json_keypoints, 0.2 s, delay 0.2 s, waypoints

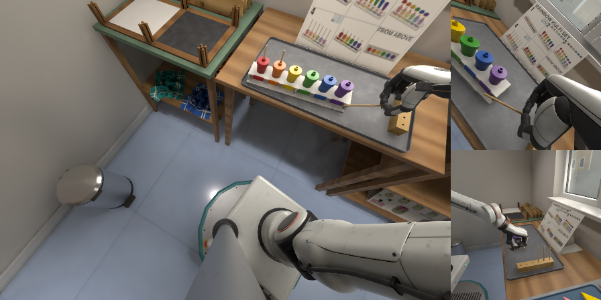R 598 -11 77, 2 -5 -100, 88 47 0, 0, tips 25 55 155, 27 75 157, 9 63 92, -14 60 82, -31 58 74. Base. Camera -15 192 550, 28 23 -93, 63 -78 0
{"arm": {"points": [595.6, -5.1, 197.1, 589.3, -15.3, 77.3, 607.0, -5.9, 77.2], "thumb": [24.8, 55.4, 154.5], "index": [26.9, 74.9, 156.8], "middle": [9.4, 63.2, 91.9], "ring": [-13.8, 59.9, 81.8], "little": [-30.6, 58.3, 74.3]}, "base": [0.0, 0.0, 0.000]}

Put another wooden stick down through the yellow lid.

{"arm": {"points": [591.0, 2.5, 250.3, 592.4, -28.8, 134.0, 610.4, -20.3, 133.7], "thumb": [24.4, 57.7, 152.9], "index": [26.5, 72.7, 154.9], "middle": [9.4, 63.2, 91.8], "ring": [-14.0, 60.2, 81.7], "little": [-30.0, 58.1, 74.7]}, "base": [-0.7, 0.7, 0.000]}
